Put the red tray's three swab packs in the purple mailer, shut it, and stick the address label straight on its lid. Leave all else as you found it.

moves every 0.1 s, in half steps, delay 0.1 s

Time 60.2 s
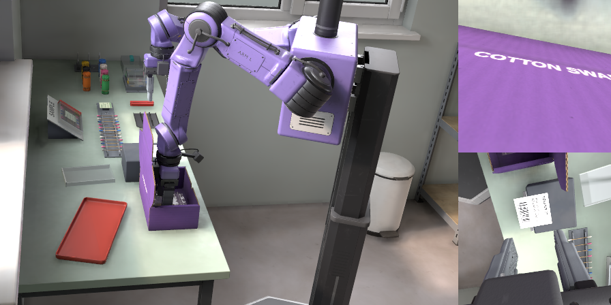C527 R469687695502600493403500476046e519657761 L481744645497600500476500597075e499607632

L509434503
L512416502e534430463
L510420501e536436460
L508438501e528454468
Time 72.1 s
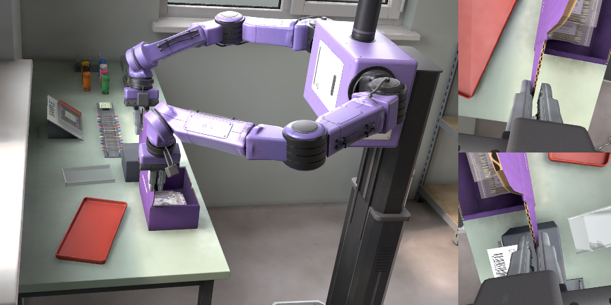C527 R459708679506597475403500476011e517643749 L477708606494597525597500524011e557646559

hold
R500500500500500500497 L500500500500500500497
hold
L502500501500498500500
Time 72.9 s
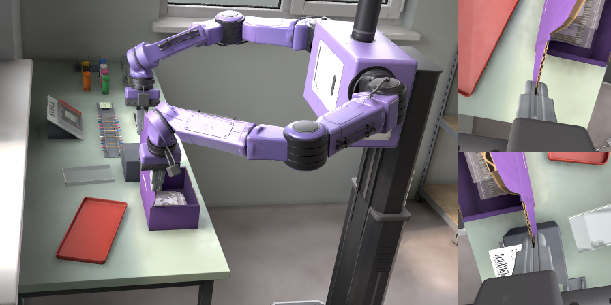C527 R460708679504597475401500483002e517642751 L477708606492597525595500530002e559646558

R521500501500542500500e509494529 L520500509500458500500e517494483
R522500499500544500500e508494526 L519500511500456500500e516492484
R520500497500544500500 L519500513500456500500e510492489
R520500497500544500500 L516500514501456498500e510492491
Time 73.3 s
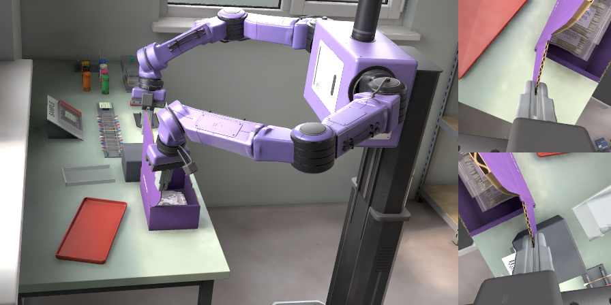C527 R463708679497597474400499510002e519641756 L481708607485596522584500554002e562645555

R521498495501544498500 L516500514501456498500
R520498492501544498500 L514500515501456498500
R520500490500544500500 L514500515500456500500
R519500490500544500500 L513500517500456500500
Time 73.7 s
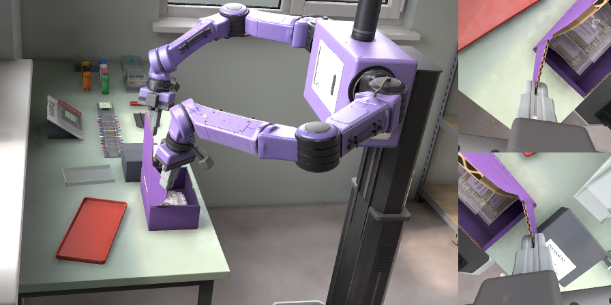C527 R467708678490597477407500538002e520637759 L484708610480596517565500576002e563643553

R519500488498544499500e500490500 L510500519500458500500e494496504
R517500487501544498500e499488496 L510500520500458500500
R517500487500544500500e496492492 L508500520501456498500
R515500486500542500500e496488488 L507498522501456498500
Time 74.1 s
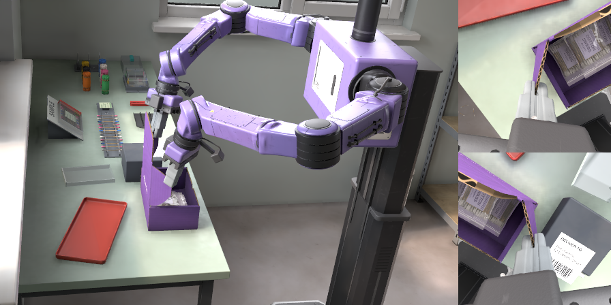C527 R470708676483597480422499563002e520635758 L486708613476596510541500591002e562642554

R514500484501542498500 L505500521500456500500
R514502484498542499500 L505502521500458500500
R513498481498542499500 L503498520500458500500
R511500481500542500500 L501500522502458501500
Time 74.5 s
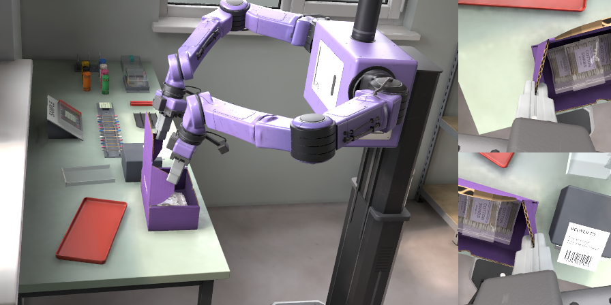C527 R473708674479597485443500582002e519632754 L487708617474596503513500599002e558639557

R509500480500544500500e491488467 L501500522502458501500
R511500481499542504500e493492476 L501500522501458503500
R516504484495536509500e496492486 L505504521500464511500e485500512
R520510490493528519500e499492496 L510510519497472520500
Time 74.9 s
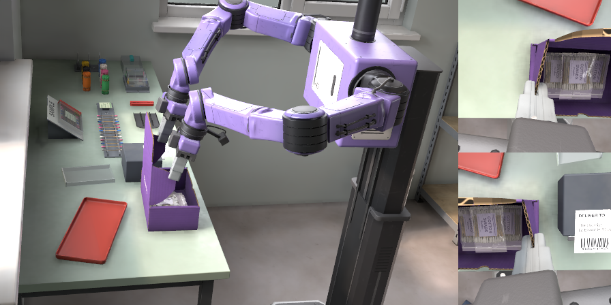C527 R475708670474596492468499595002e517629749 L487709621473596496485500599002e555637561

R524518498492516529500 L521518514494484530500
R528524504489506536500 L526522509491492537500
R530528506488502540500 L529526508492498542500
R527530507489500543500e503530516 L529530508491500543500e509530493
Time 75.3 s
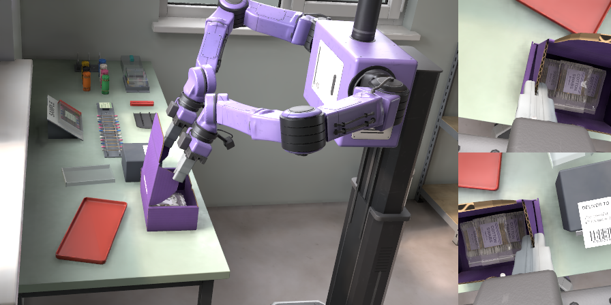C527 R479712670455589490478500598002e518630752 L491712623455588488474500597002e556639560

R525534507489500543500e501542509 L525532507489502543500e508544496
R521536505490500541500e498550506 L521534505489502543500
R520536505490500541500e499558497 L520534505490500541500e499534502
R518536504490500539500 L517532506490500541500e497550516
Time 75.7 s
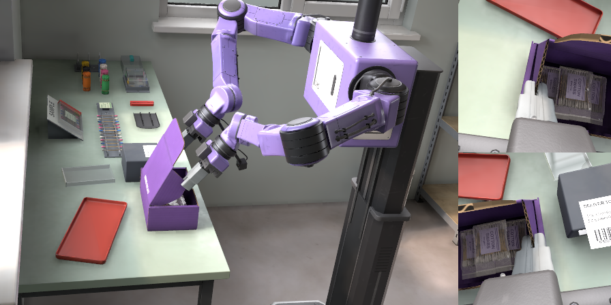C527 R484717671432572484478500598002e518638753 L495718624432572483475499597002e557647560

R513532505491500533500 L513526507492500533500
R509526503493500525500 L509522505493500525500
R506514502 L504510501497500516500
hold
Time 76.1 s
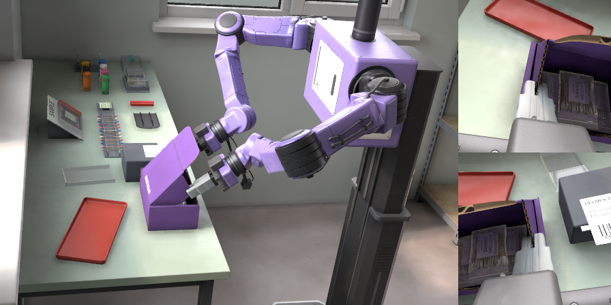C527 R486723672419555481478501597002e518647751 L498723625419555480475499597002e556655563

L500500500
R500502500500500500500
hold
hold
R500502500500500500522
